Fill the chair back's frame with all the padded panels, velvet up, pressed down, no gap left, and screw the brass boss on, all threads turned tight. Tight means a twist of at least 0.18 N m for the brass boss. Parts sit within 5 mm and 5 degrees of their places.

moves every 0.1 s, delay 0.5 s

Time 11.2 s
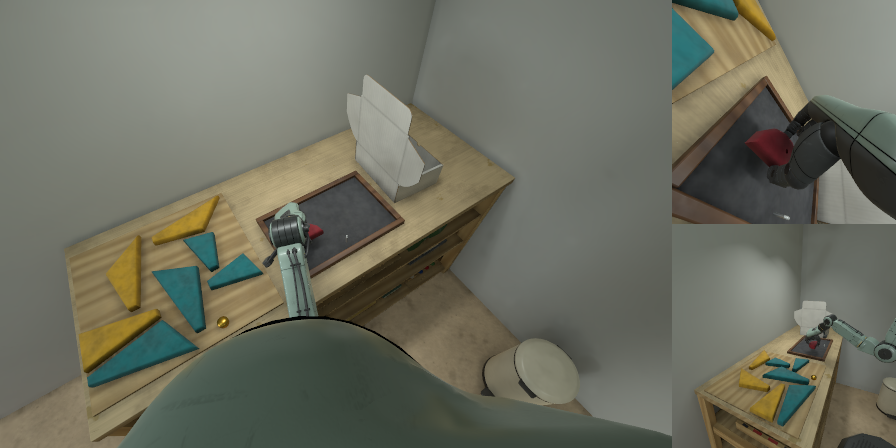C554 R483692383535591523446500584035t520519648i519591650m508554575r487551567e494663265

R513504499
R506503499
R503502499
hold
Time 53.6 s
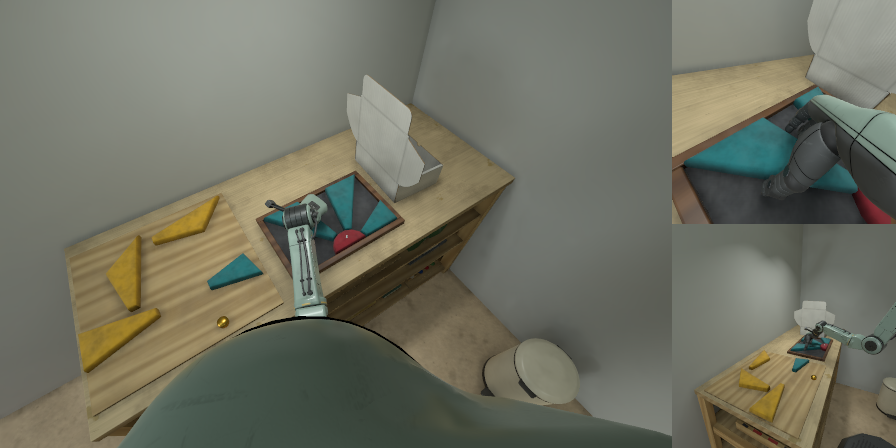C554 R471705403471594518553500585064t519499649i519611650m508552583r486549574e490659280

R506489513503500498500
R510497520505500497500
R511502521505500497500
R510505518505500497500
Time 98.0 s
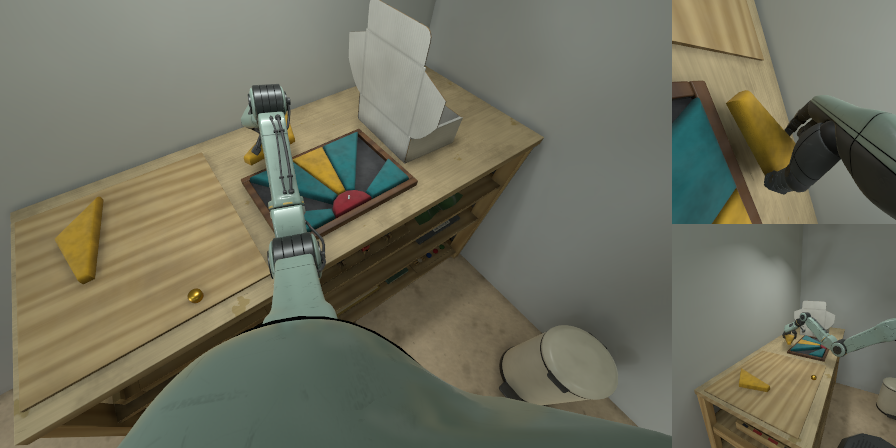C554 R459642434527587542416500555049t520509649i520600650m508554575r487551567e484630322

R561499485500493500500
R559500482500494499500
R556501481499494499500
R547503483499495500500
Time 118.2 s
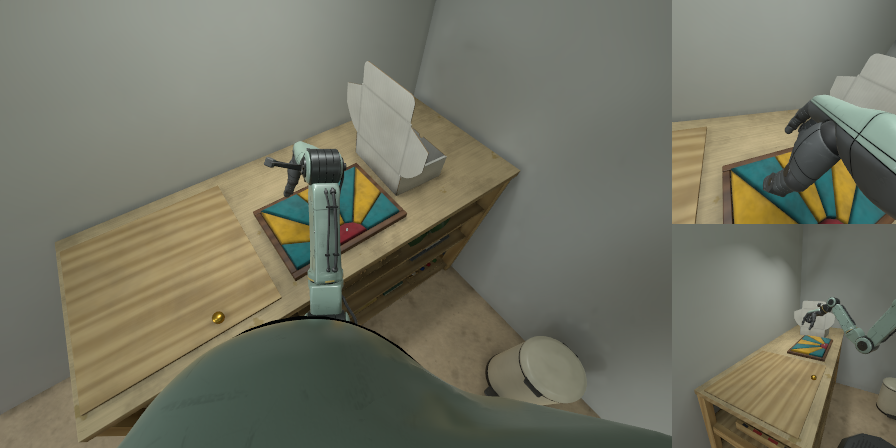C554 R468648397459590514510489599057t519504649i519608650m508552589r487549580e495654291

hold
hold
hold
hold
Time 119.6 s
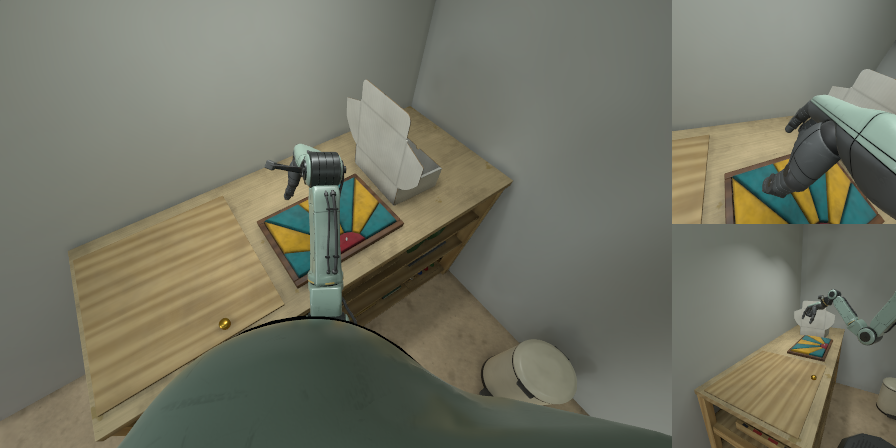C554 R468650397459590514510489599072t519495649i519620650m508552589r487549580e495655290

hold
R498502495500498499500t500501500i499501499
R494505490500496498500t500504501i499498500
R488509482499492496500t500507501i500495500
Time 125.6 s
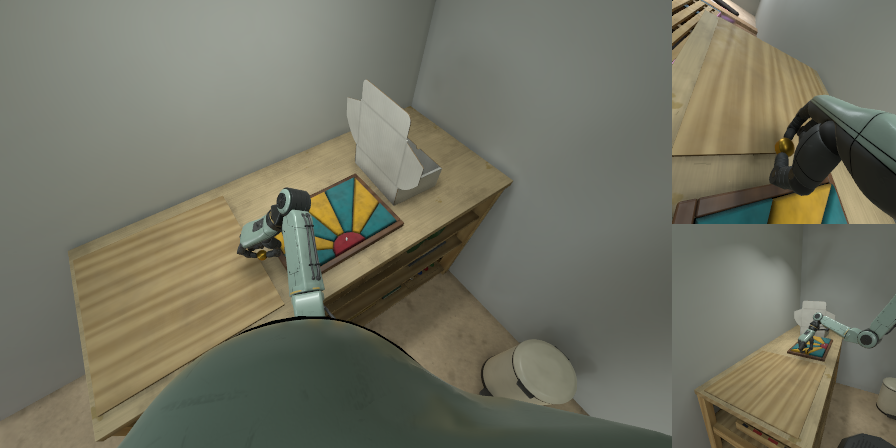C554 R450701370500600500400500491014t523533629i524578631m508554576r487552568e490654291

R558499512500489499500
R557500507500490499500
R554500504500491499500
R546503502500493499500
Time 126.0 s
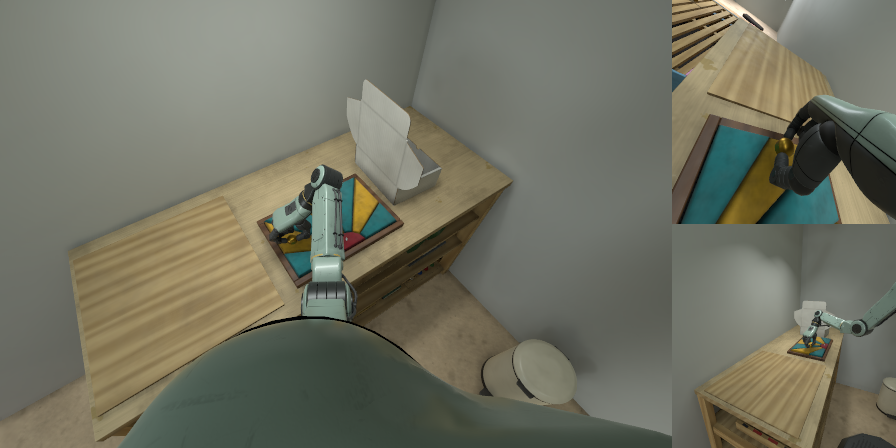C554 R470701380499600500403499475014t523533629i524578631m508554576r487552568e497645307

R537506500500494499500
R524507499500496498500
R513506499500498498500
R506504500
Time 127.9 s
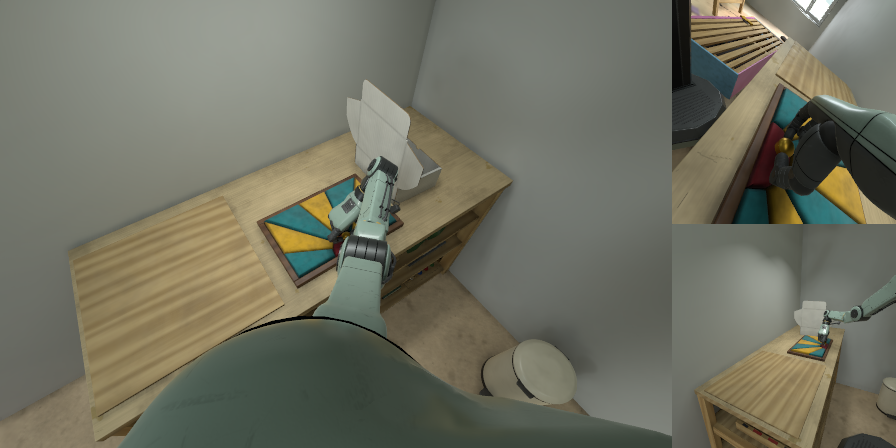C554 R508706384500600500411500454014t523533629i524578631m508554576r487552568e514630321

R499502500
hold
hold
R500502500500514500500t500508497i501490496
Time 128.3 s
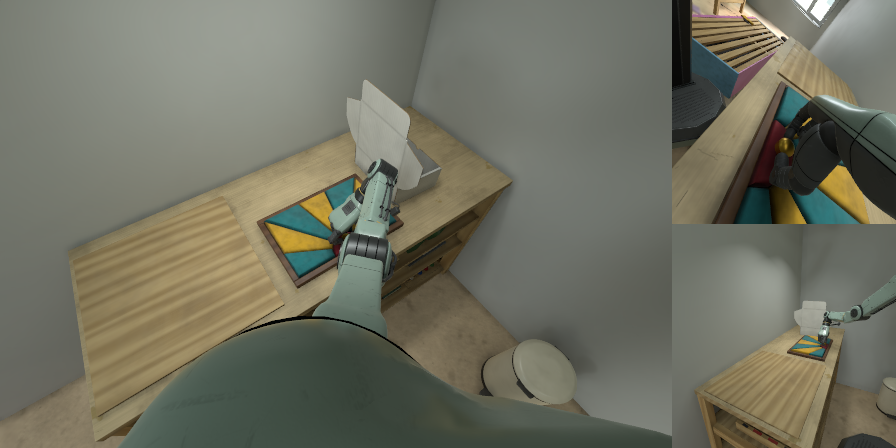C554 R508708384500600500411500454014t523533629i524578630m508554576r487552568e514629322

R500502500500528500500t500509496i501489495
R500502500500533499500i502489495
R501502500500536499500
R501502500500538500500
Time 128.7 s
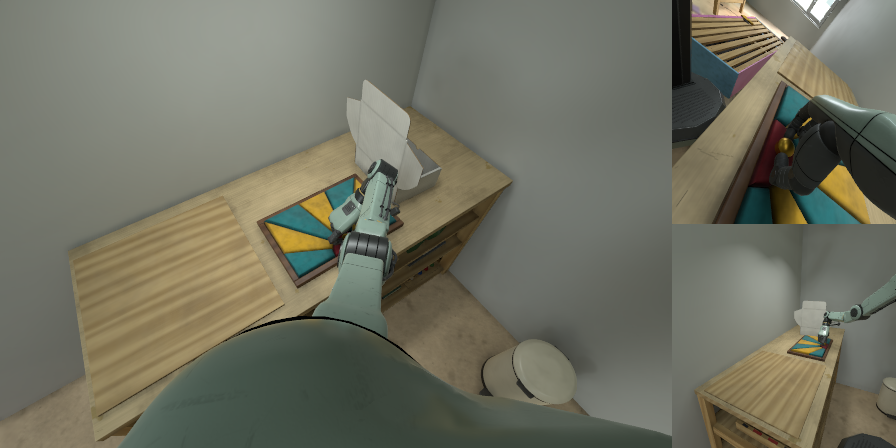C554 R508708384500600500411500454014t523533629i524578630m508554576r487552568e514629322

R501502500501540500500
R501502500501542500500
R501502499500542500500
R501502499500540499500
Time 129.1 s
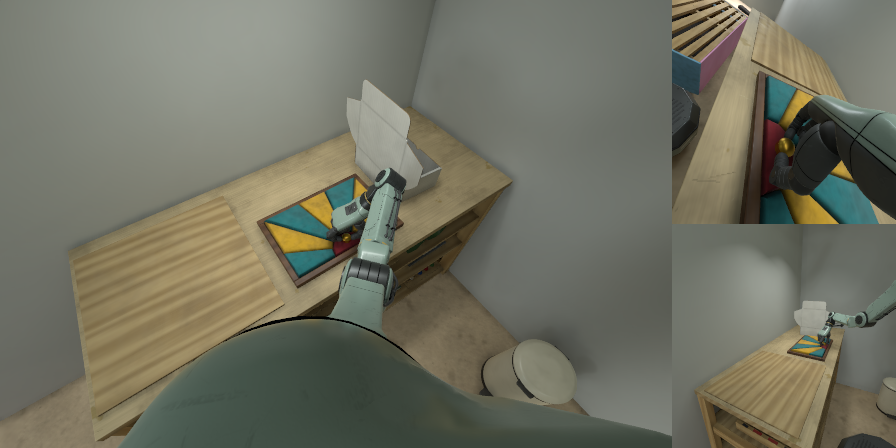C554 R508708384500600500400500499014t523533628i524578630m508554576r487552568e514642308

R500502499500538499500
R500502499500536500500
R500502499500534500500
R500502499500533499500
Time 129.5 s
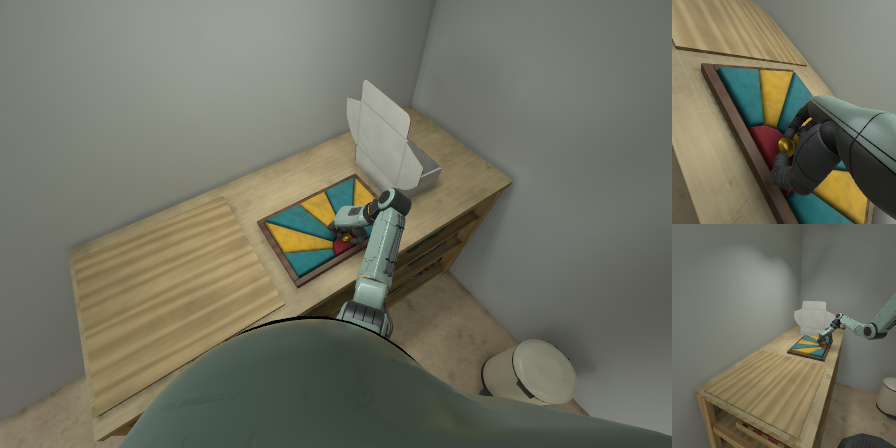C554 R509708384500600500418500557014t523533628i524578630m508554576r487552568e510655290

R500501499500532499500
R500502499500530499500
R500502499500529499500
R500501499500530500500
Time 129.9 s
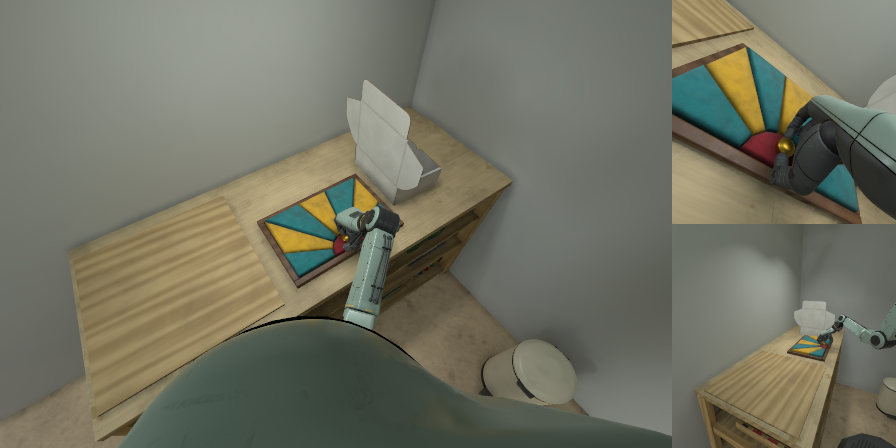C554 R509708384499600500460500592014t523533628i524578630m508554576r487552568e504661276

R500501499500529500500
R500501499500529500500
R500501499499530500500
R500501499499531499500
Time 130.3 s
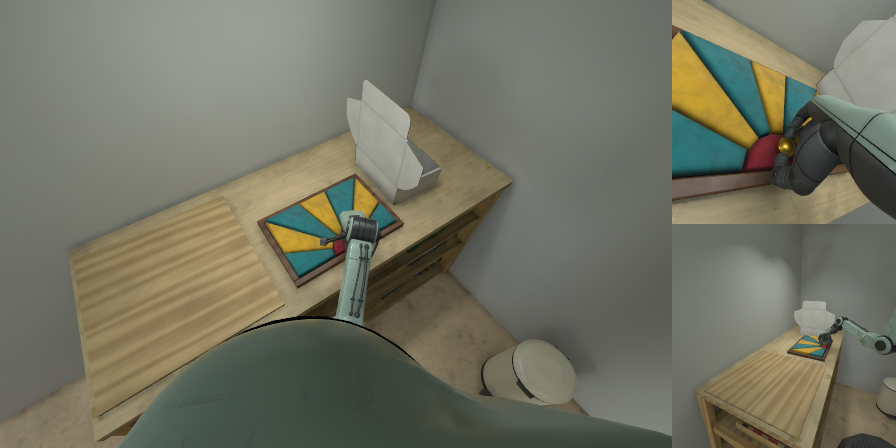C554 R509708384500600500505500600014t522533628i524578630m508554576r487552568e500663269

R500501499499531499500
R500501499499533500500
R500501499499534500500
R499502499499536500500
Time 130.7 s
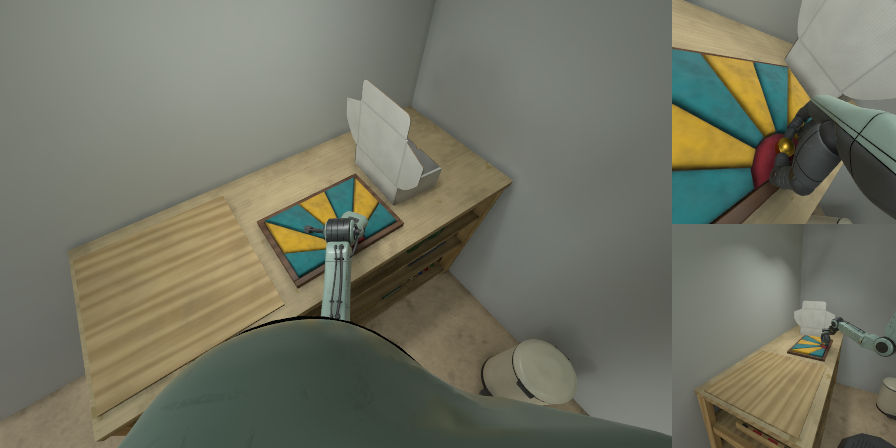C554 R509708383499600500548500587014t523533628i524578630m508554576r487552568e497663269

R499501499500538500500
R499501499500539500500
R499501499499541501500
R499501499499539501500t500507498i501491497
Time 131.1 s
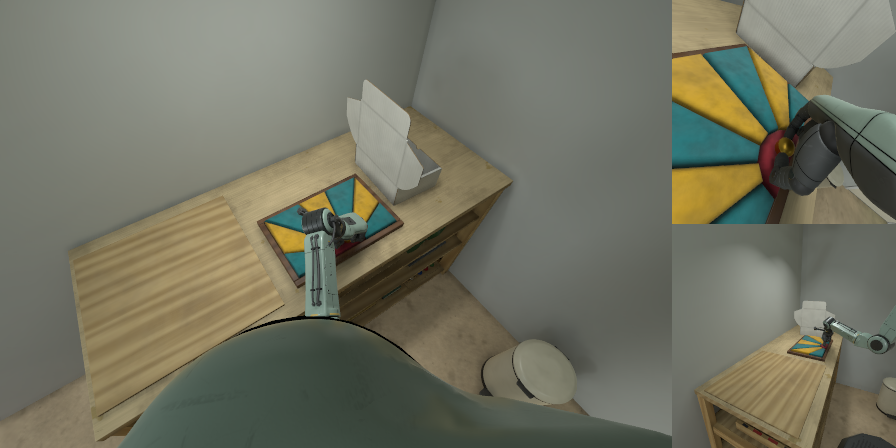C554 R509708383500600500585500553014t523533628i524578630m508554576r487552568e493660277

R499501499499523500500t500502499i500497499
R500501499499504500500t500499500i500501500
R500501499500492501500
R501501499500485501500
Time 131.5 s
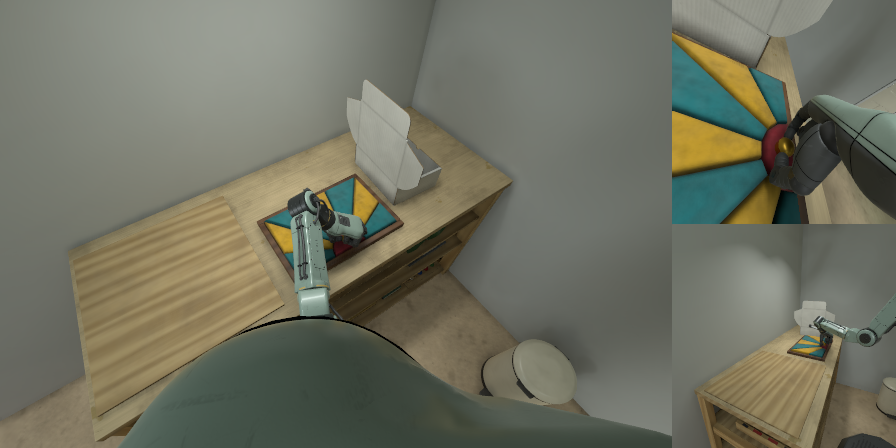C554 R509708383500600501600500496014t523533628i524578630m508554576r487552568e490653294

R501501500500473501500t499499500i500501500
R501500501500463500500t500496501i500503500
R501499501501459500500t499494501i499506500m500499504r500499503
R501499501501460500500t499495500m500500507r500499506
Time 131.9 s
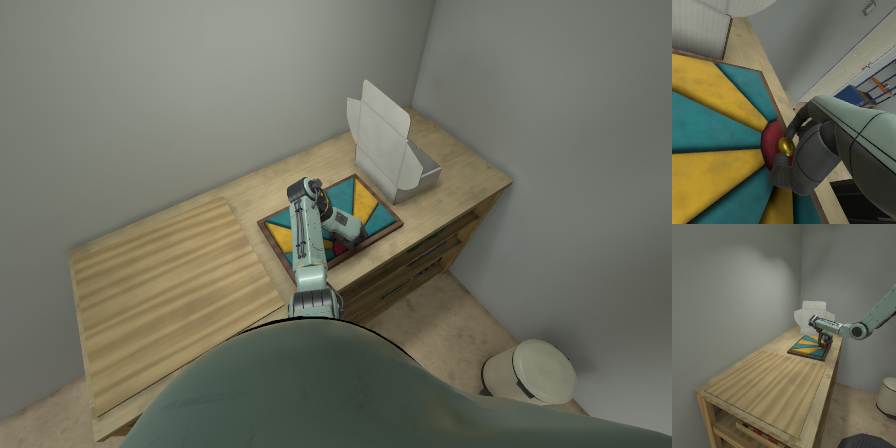C554 R509708382500600500598499480016t523532629i524580630m508554576r487552568e489650299

R501499500501462500500t499499499i499502500m500500507r500499506
R501499501501464500500m500500507r500499506
R501499502502465501500m500499506r500498505
R501499501502467501500m500499505r500498505
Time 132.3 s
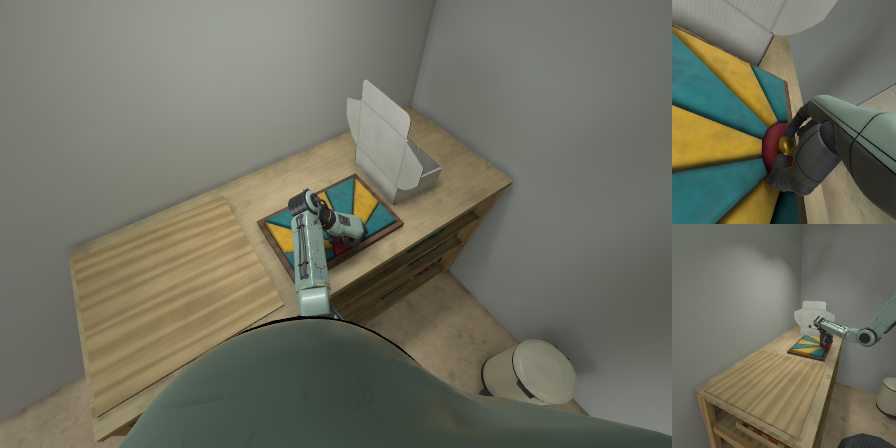C554 R509709382500600499593500536023t523527629i523584630m508553578r487551570e491657285

R501499501501469500500
R500499501501470500500
R500499502501471501500
R500500501501471501500
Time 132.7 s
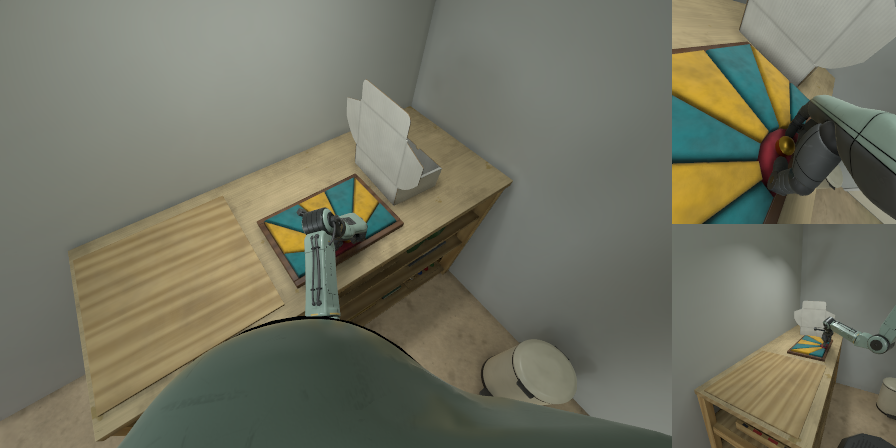C554 R509709383500600499566501575023t522527628i523585630m508553586r487550577e495662272

R500500501501471500500
R500500500500472500500
R500499501500471501500
R500499501500470501500
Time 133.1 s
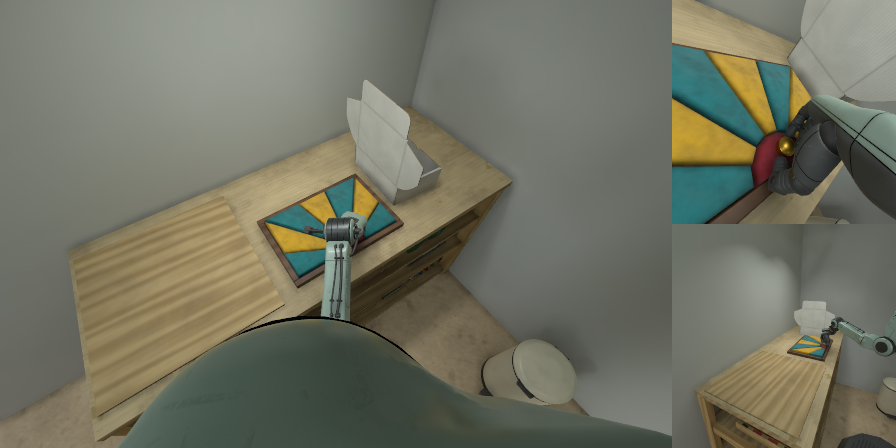C554 R509709383500600499520501598023t522527628i522585630m508552589r487548580e498663268

R500500501500470500500
R500500501500468500500
R500500501500465500500
R500500501500464501500
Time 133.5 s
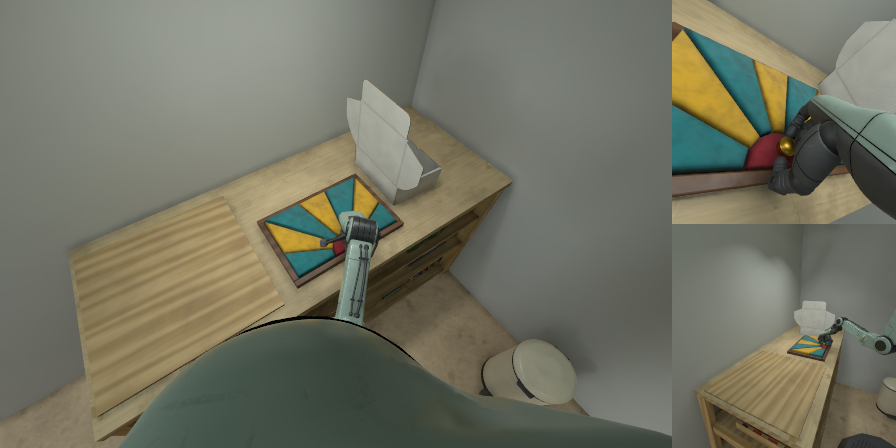C554 R509708384500600500476500597023t522527628i522585630m508552589r487548580e502662271

R500500501499462501500
R499500500499459500500
R499499500499459500500
R499499500499460500500
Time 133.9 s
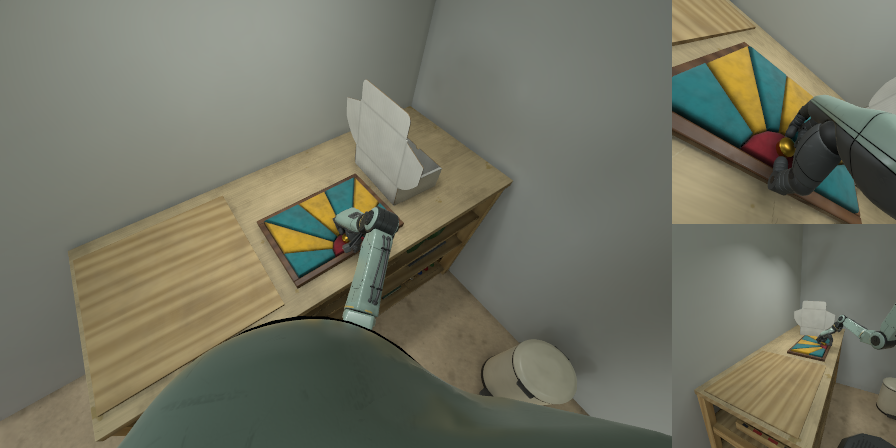C554 R509709384501600501431500573023t522527628i522585630m508552589r487548580e507658281

R499499500499461500500t500503500i500497500
R499500500499464499500t500505500i500495500
R499500500500466499500
R499499499500471500500i500495500
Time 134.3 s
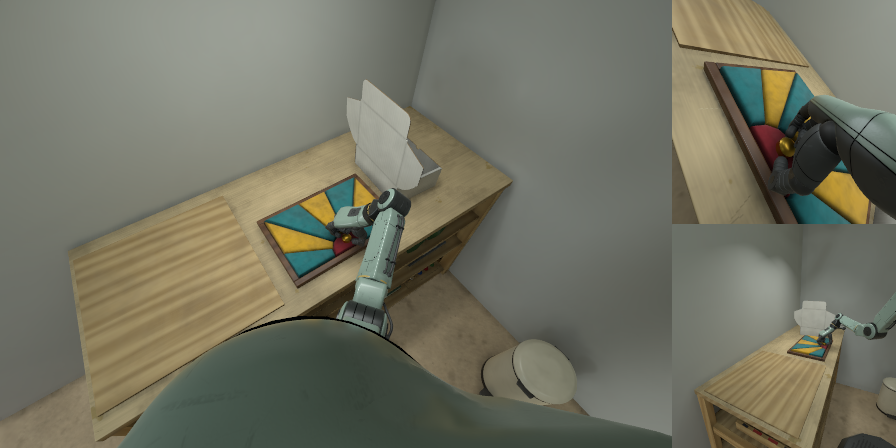C554 R509709384500600501402500520023t522527628i522585630m508552589r487548580e513649298

R499499499499481500500t500498500i500495500
R499499500499490499500t500497500i500495500
R500499500t500501499i500498499
Rt501506498i501495497m500500497r500500497
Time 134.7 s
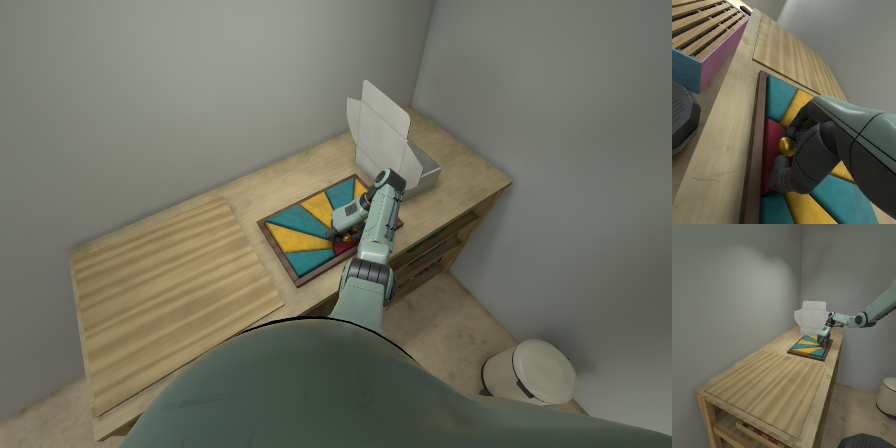C554 R508709384500600501404500471017t522531628i523581630m508552589r487548580e515635315

Rt501511497i502491495m500500496r500500496
hold
Rt501510497i502489496m500500496r500500496
R500500499500502500500m500500496
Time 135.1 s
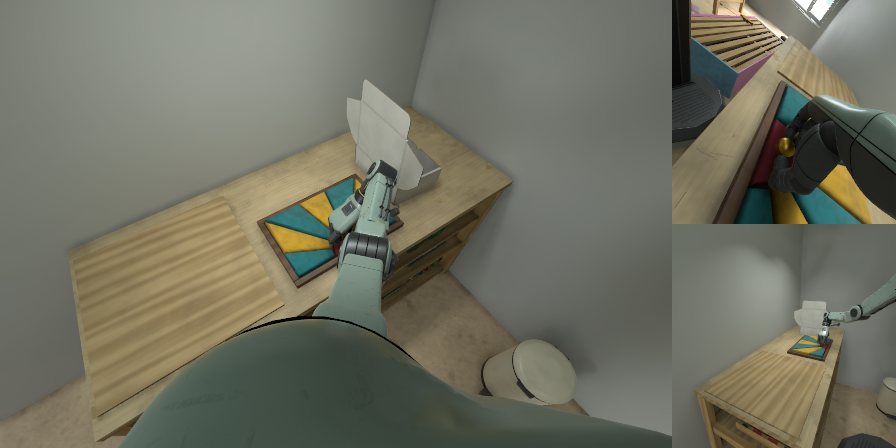C554 R508708384500600500412500453017t522529629i523578631m508552589r487548580e514629322

R500500499500514500500m500500496r500500497
R501500500500527500500i502488495m500500496r500501497
R501500500501533500500
R501500500501536500500i502489495m500500497r500501497
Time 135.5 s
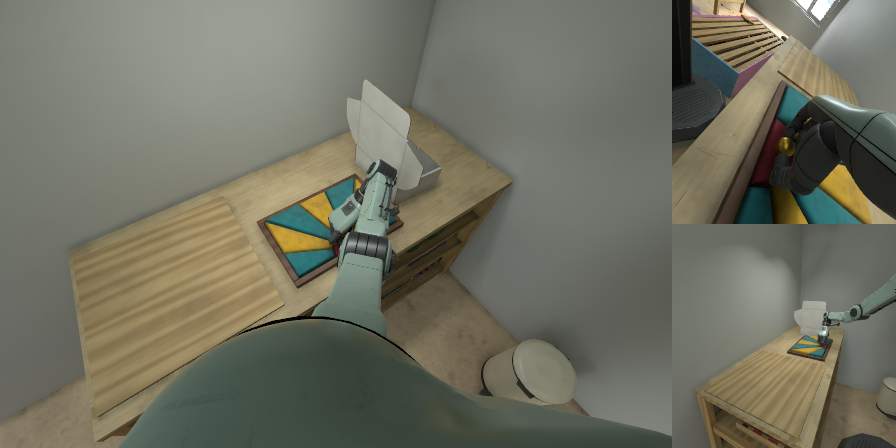C554 R508709384500600500411500454013t522533628i524577630m508553585r487548575e514629322

R501500500500538501500m500501497r500501497
R501500499500539501500
R501500499501541500500
R501500499501542500500m500501499r499502499
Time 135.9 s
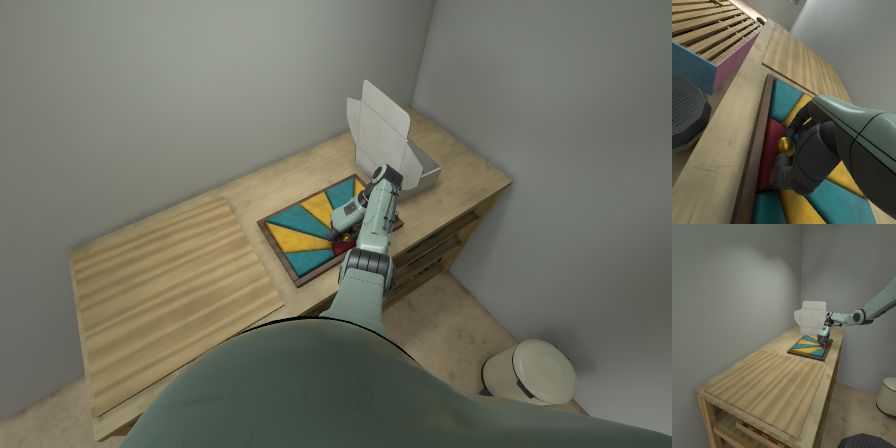C554 R509708384501600500400501493013t522533629i524577631m508553579r487549571e515639312

R500500499501540500500
R500500499501538500500
R500500499501536500500
R500500499501534499500
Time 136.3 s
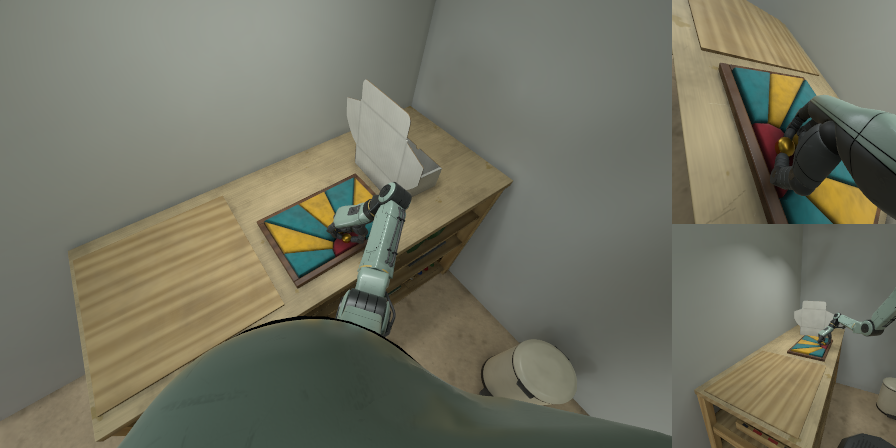C554 R509709384500600499414500551013t522534629i524578631m508554576r487550568e512652294

R500500499500533499500
R500500499500531500500
R500500499501530500500
R499500499501530499500
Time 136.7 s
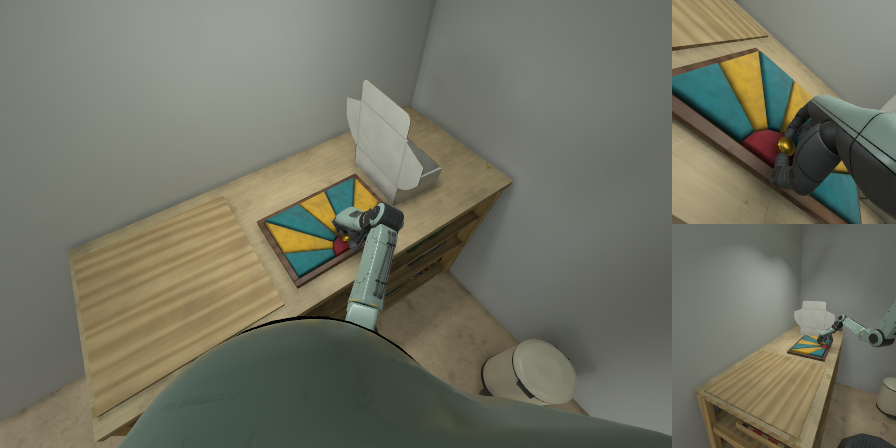C554 R509709384500600500449500586014t522533629i524578631m508554576r486552567e506660278

R499500499500529499500
R499500499500529499500
R499500499500529499500
R499500499500529499500
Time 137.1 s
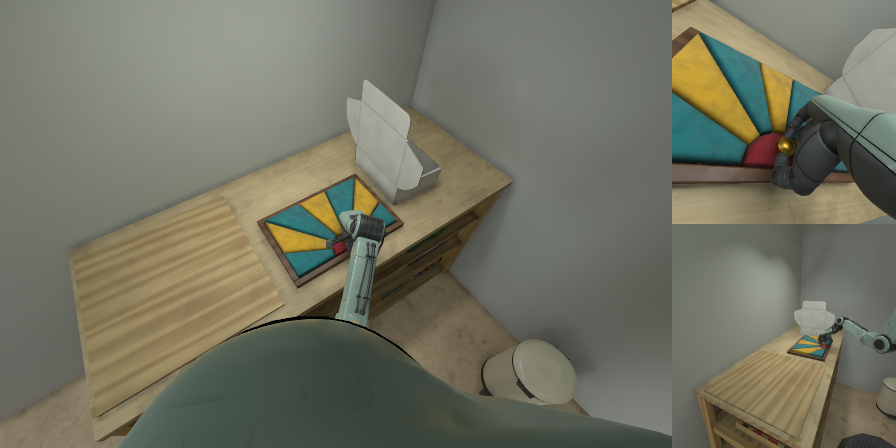C554 R510709383499600500495500600013t522534629i524578631m508554576r486552567e501662270

R499500499500530500500
R499500499500531500500
R499500499500533499500
R499500500499535499500
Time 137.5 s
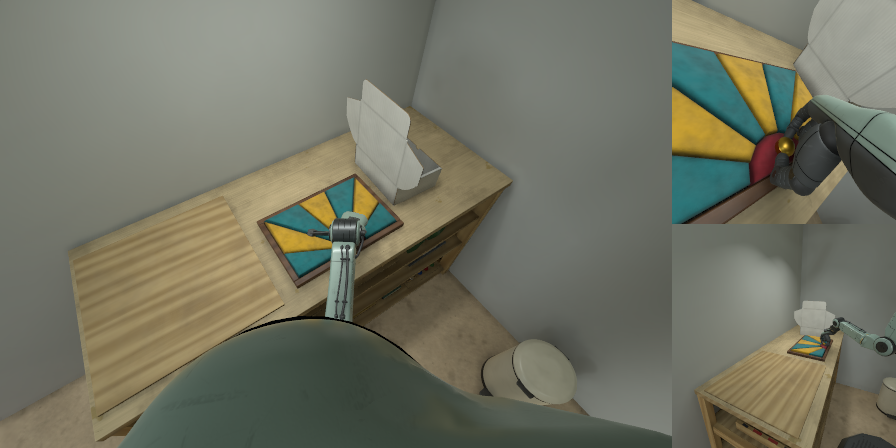C554 R510709383500600500538500592013t522534629i524578631m508554576r486552567e498663268

R499500500499536500500
R499500500499538500500
R499500500499540500500
R499500500499541500500
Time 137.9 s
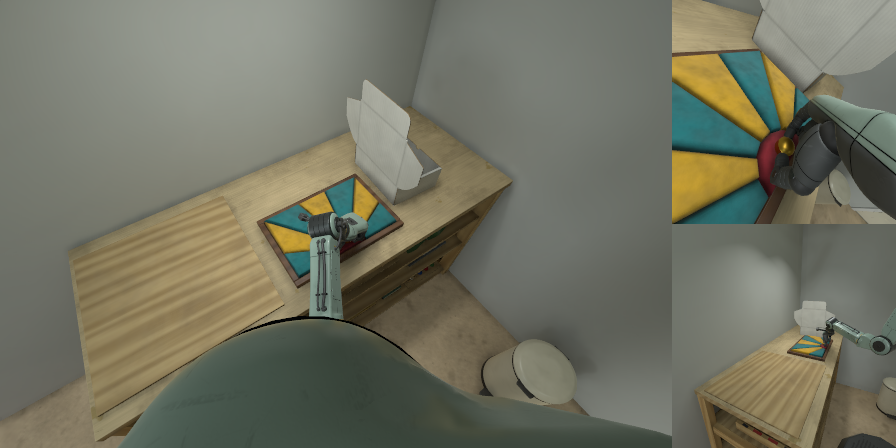C554 R509709383500600501577500564013t522534629i524578631m508554576r486552567e494661274

R499499500499538500500t501507497i501492497
R499499500499523500500t500502499i500497499
R500499500499506500500t500499500i500500501
R500499500499493500500i500500499
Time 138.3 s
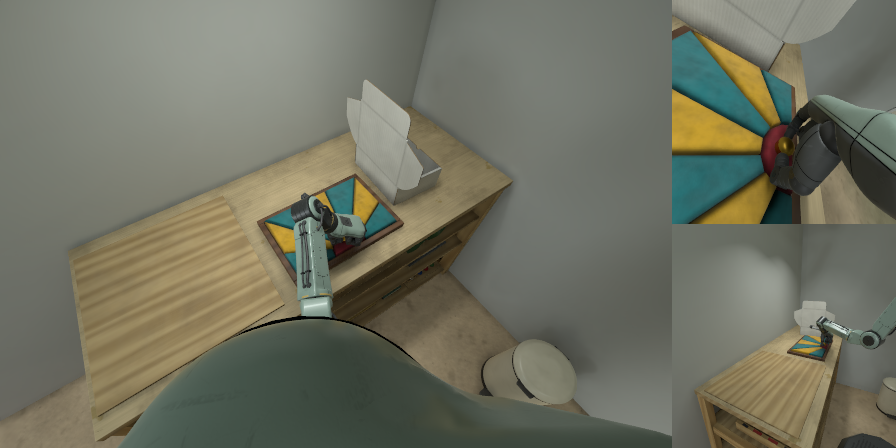C554 R509709382499600501599500511013t522534629i524577630m508554576r486552567e491656289

R501500500499485500500i500500499
R501501500500473501500t500499499i500500499
R501500500500463501500t500497500i500502500
R501500499500461500500t500494500i500506500m500499504r500498503
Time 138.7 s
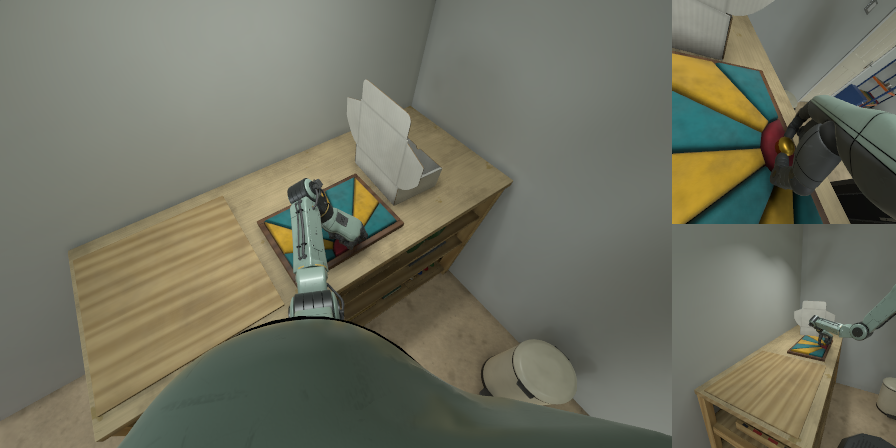C554 R509708382500600500597500476015t522533629i524579631m508554576r486552567e489650299

R501500500501461500500i499506500m500498508r501497507
R501500500501462500500t500498500i499503500m500498509r501497508
R501500501501464500500m500499508r500499507
R501500501501466500500t500501500m500500506r500500505
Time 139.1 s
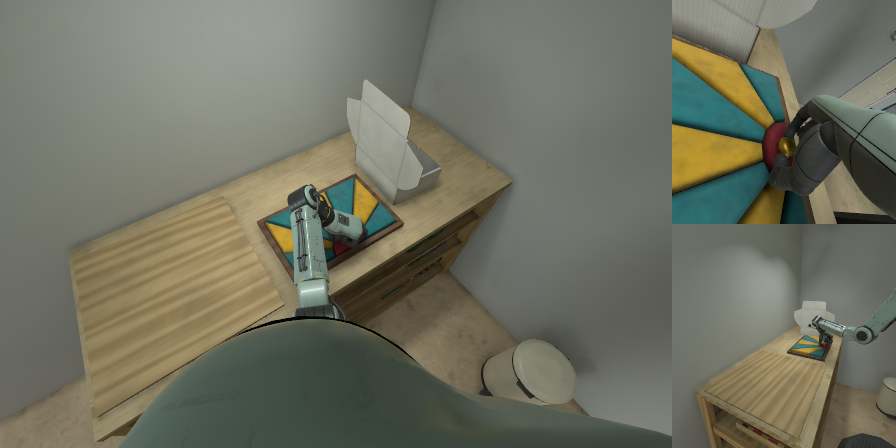C554 R509709382500600499599501515018t523531629i523580631m508554576r486552567e491656289

R500500501501468501500r500500503
R500500501501470501500t500501500r500500502
R500500500501470500500
R500500501501471500500
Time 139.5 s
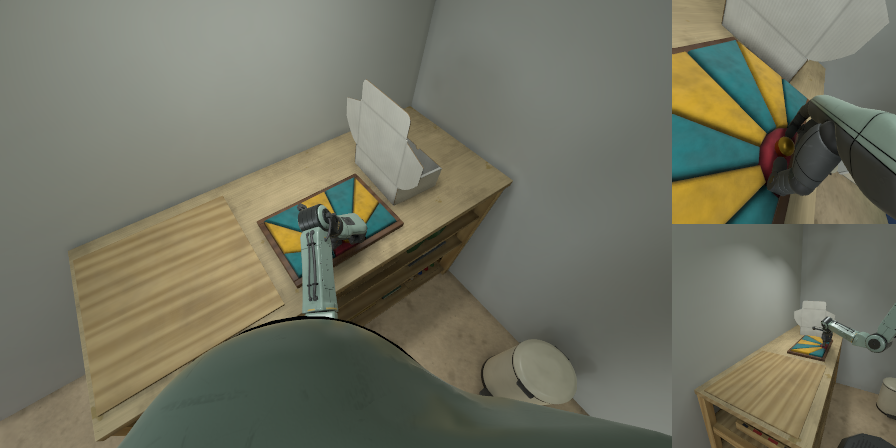C554 R509709383500600499575500566023t522526629i523585631m508552586r487549576e494661275

R500500501500472501500
R500500501500472501500
R500500501500471501500
R500500500500470501500
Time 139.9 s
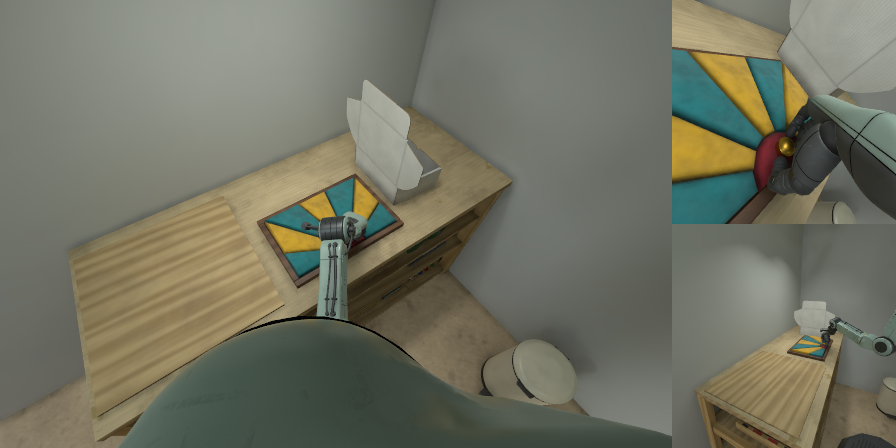C554 R509708383501600500536500593022t522527629i522585631m508552589r486549579e497663268

R500500501500470500500
R500500501500470500500
R500499501500468501500
R500500501499465501500
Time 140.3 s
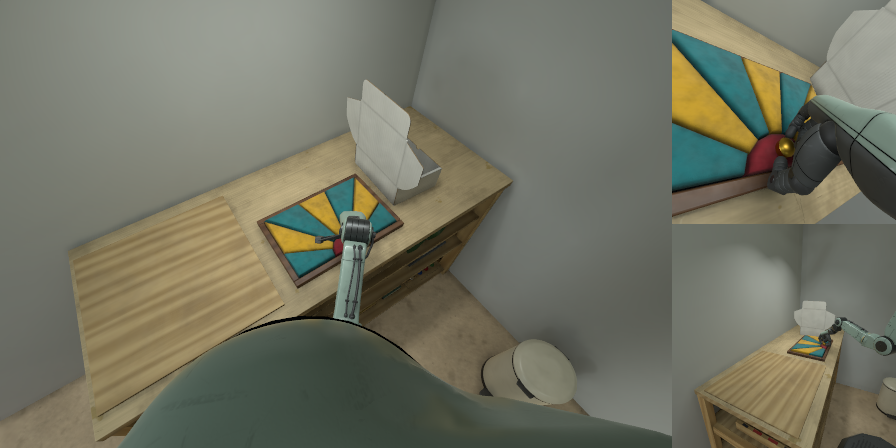C554 R509709383500600500493500600022t522527629i522585631m508552589r486549579e501662270

R500500501499464500500
R500500501500462500500
R499500500500460500500
R499500500499459500500
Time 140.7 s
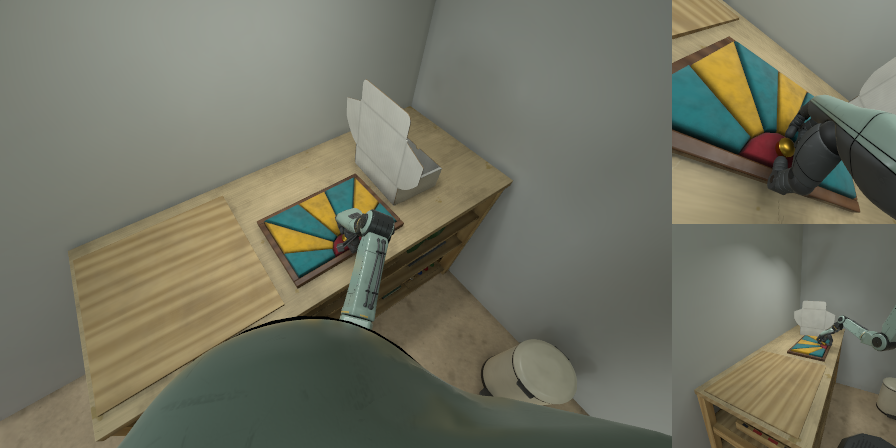C554 R509709384500600500442500582022t522527629i522585631m508552589r486549579e506660278

R499500500499460500500
R499499500499461500500t500503500i500497500
R499499500499463500500t500505500i501495500
R498499499499465499500i501495500
